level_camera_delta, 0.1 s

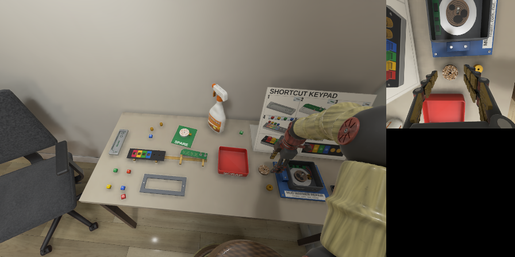R 410 785 423, 1 100 1, -10 2 -100, 67. Base. Camera 878, 0 77 64, 100 0 0

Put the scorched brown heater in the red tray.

R553482487499500500505 B500500500
